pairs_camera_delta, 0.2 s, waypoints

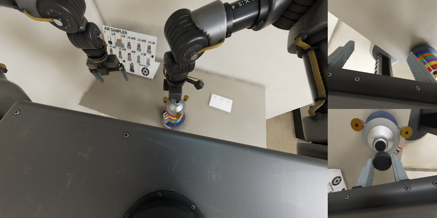R 44 -54 511, 0 40 92, -6 92 -40, 35. L -245 -148 536, 0 40 92, 99 -9 4, 110. Base. Camera 750, 0 -40 -92

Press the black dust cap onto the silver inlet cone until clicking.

R: position x=+2 y=+0 z=+0 rotation rx=+0.1 ry=+0.3 rz=+0.5 grip=-35 | L: position x=+1 y=-1 z=+0 | base forward=+0 left=+0 turn_left=+0.0
